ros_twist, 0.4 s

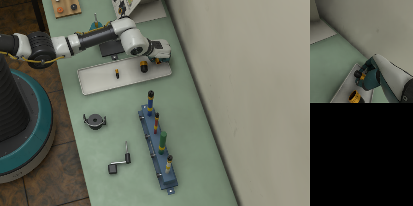R 677 -344 22, 1 0 -100, 100 -8 1, 10, tips 15 28 125, 15 63 126, 7 43 74, -10 40 66, -21 39 60. Base. Camera 155 -1171 1708, 23 36 -91, 88 -47 4

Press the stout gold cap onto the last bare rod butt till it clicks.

twist: {linear: {x: -0.016, y: -0.015, z: 0.101}, angular: {x: -0.04, y: 0.10, z: 0.02}}
gripper: {position: 0.000}
thumb: {thumb_x: 0.004, thumb_y: 0.026, thumb_z: -0.009}
index: {index_x: 0.005, index_y: -0.022, index_z: -0.009}
middle: {middle_x: 0.000, middle_y: 0.000, middle_z: -0.008}
ring: {ring_x: 0.000, ring_y: 0.000, ring_z: -0.007}
little: {little_x: 0.001, little_y: 0.000, little_z: -0.006}
cmd_vel: {linear: {x: 0.000, y: 0.000}, angular: {z: 0.000}}
